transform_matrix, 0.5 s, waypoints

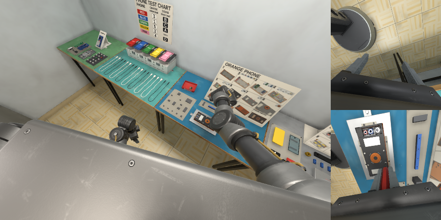R 594 -241 93, 0 0 -100, 96 -26 0, 16. L 308 288 63, 0 0 -100, 80 60 0, 94. Base. Camera 114 18 841, 50 13 -86, 26 -97 0
right matrix: 0.264 0.964 -0.003 0.594 0.964 -0.264 0.003 -0.241 0.002 -0.003 -1.000 0.093; gripper: 0.016
left matrix: -0.604 0.797 0.003 0.308 0.797 0.604 0.000 0.288 -0.002 0.002 -1.000 0.063; gripper: 0.094
base: 0.000 0.000 0.000

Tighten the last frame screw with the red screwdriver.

right matrix: 0.965 0.263 -0.004 0.591 0.263 -0.965 0.000 -0.239 -0.003 -0.001 -1.000 0.089; gripper: 0.000
left matrix: -0.604 0.797 0.002 0.309 0.797 0.604 0.000 0.287 -0.001 0.001 -1.000 0.063
